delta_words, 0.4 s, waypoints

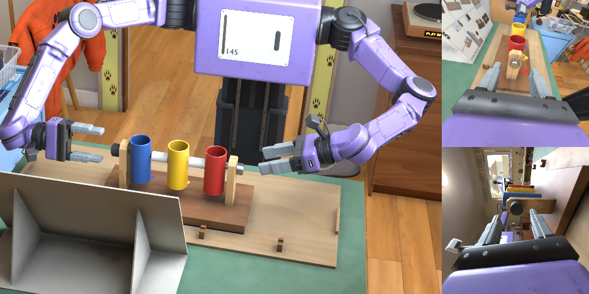R -231 930 1493, 98 -1 -18, -3 98 -20, 60. L 168 898 1417, -91 37 17, 18 0 98, 60. Base. Camera 1066, 4 52 85, 100 -7 0

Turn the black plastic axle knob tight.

R right 9 up 50 away 64 tipaway 0 L right 17 up 69 near 3 tipaway 0 B500500500
